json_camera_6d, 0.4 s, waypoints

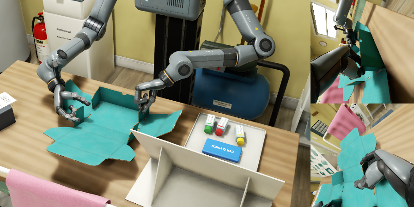R -269 30 1415, 92 40 -5, -38 83 -41, 37, tips 17 10 124, 27 83 125, 6 44 75, -13 40 67. L -52 23 1452, -25 96 14, 97 25 -3, 0, tips 11 -39 122, 24 -48 124, 6 -45 63, -14 -43 56. Base. Camera 1001, 3 -77 -64
{"right": {"position": [-0.269, 0.030, 1.415], "rotation": [0.124, -0.391, -0.912, -0.383, 0.829, -0.408], "gripper": 0.037, "thumb": [0.017, 0.010, 0.124], "index": [0.027, 0.083, 0.125], "middle": [0.006, 0.044, 0.075], "ring": [-0.013, 0.040, 0.067]}, "left": {"position": [-0.052, 0.023, 1.452], "rotation": [0.065, -0.131, 0.989, 0.967, 0.253, -0.030], "gripper": 0.000, "thumb": [0.011, -0.039, 0.122], "index": [0.024, -0.048, 0.124], "middle": [0.006, -0.045, 0.063], "ring": [-0.014, -0.043, 0.056]}, "base": [0.000, 0.000, 0.000]}

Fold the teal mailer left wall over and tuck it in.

{"right": {"position": [-0.256, 0.001, 1.426], "rotation": [0.100, -0.326, -0.940, -0.369, 0.865, -0.339], "gripper": 0.037, "thumb": [0.017, 0.010, 0.124], "index": [0.026, 0.083, 0.125], "middle": [0.006, 0.044, 0.075], "ring": [-0.013, 0.040, 0.067]}, "left": {"position": [-0.051, 0.034, 1.458], "rotation": [0.072, -0.140, 0.987, 0.969, 0.244, -0.036], "gripper": 0.000, "thumb": [0.020, -0.065, 0.111], "index": [0.022, -0.025, 0.110], "middle": [0.006, -0.045, 0.063], "ring": [-0.014, -0.043, 0.056]}, "base": [0.000, 0.000, 0.000]}
